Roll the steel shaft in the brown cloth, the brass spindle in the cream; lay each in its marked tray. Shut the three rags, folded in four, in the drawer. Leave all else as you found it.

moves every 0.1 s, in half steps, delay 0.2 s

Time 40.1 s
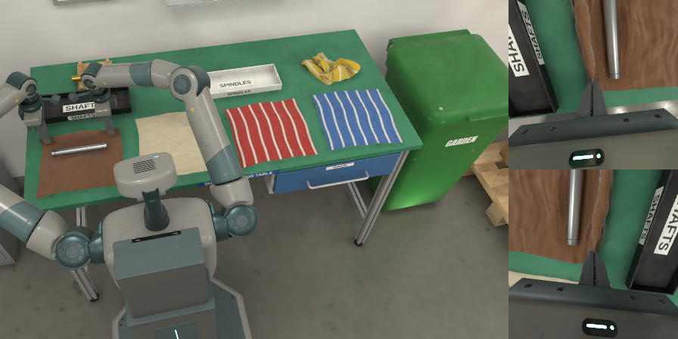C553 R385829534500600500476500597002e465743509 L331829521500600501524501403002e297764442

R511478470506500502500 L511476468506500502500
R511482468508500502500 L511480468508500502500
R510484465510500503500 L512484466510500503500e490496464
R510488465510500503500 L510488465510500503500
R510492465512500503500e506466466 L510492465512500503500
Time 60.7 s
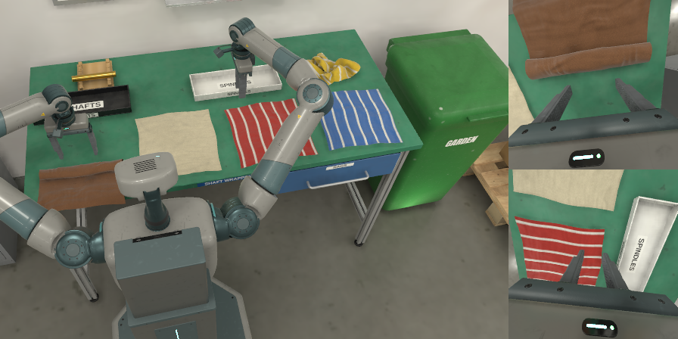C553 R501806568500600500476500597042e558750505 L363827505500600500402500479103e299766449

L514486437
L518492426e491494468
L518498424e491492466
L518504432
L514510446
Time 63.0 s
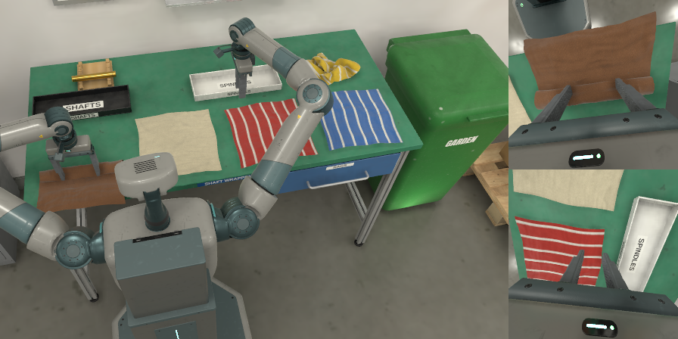C553 R501806568500600500476500597042e558750505 L368832486500600500402500479103e296767442

L501504498
L500504500
L500504500
L499504498
L499504498
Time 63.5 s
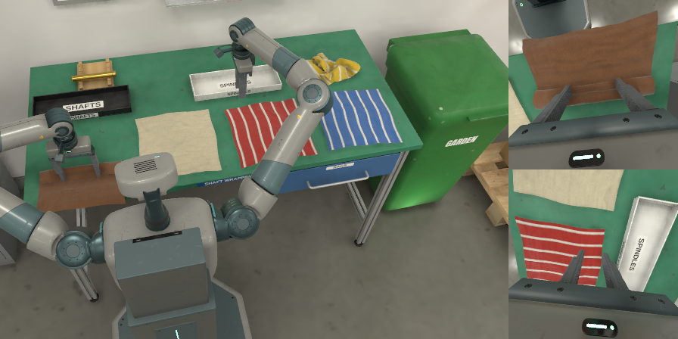C553 R501806568500600500476500597042e558750505 L368833486500600500402500479103e295768442

hold
L500502500
hold
hold
hold
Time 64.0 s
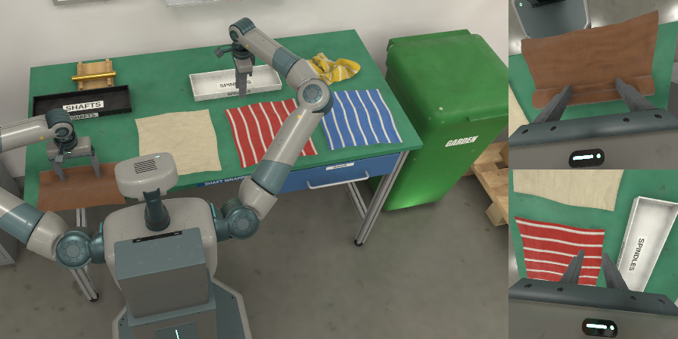C553 R502806568500600500476500597042e558750505 L367834486500600500402500479103e295768442

L499502502
L498502506
L497502512
L495502517
L496502522
L494502527
L493502531
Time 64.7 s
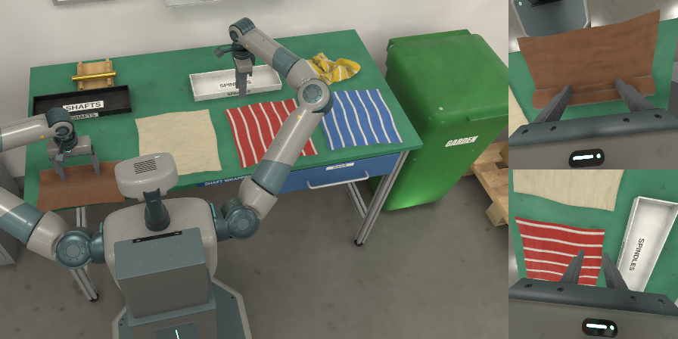C553 R502806568500600500476500597042e558750505 L367834488500600500402500479103e295768443

L492502535
L491502537
L489502536
L489502536
L489502536
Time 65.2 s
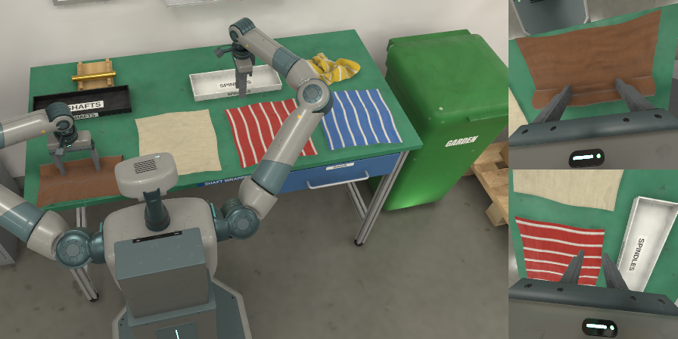C553 R502806568500600500476500597042e558750505 L366834494500600500402500479103e296769446

L491502539
L491502539
L491502539
L491502537
L491502537
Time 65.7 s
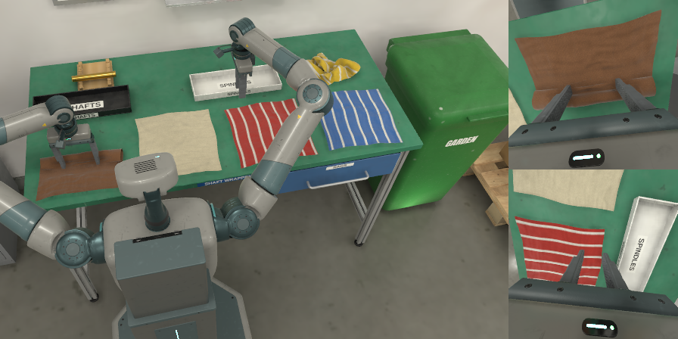C553 R502806568500600500476500597042e558750505 L364834501500600500402500479103e297771449

L491502537
L489502538
L489502536
L490502535
L493502531
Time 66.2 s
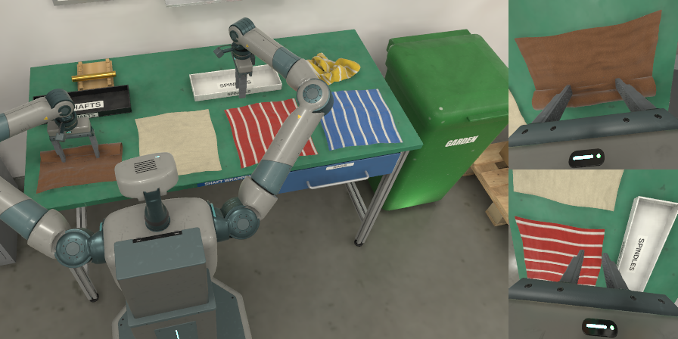C553 R502806568500600500476500597042e558750505 L362834508500600500402500479103e298771452

L495502526
L494502519
L496504513
L497504510
hold
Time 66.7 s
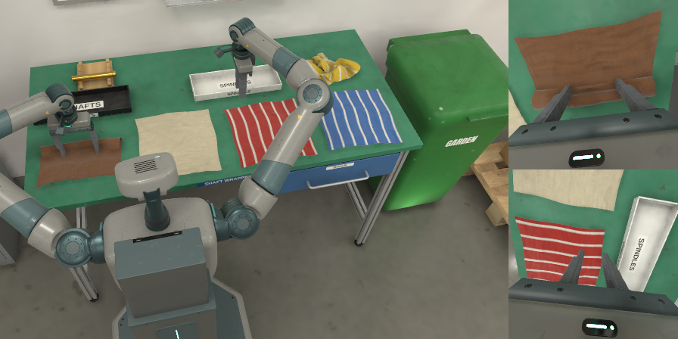C553 R502806568500600500476500597042e558750505 L361834514500600500402500479103e300772455

hold
hold
hold
L499498498
L499490498
L499480496
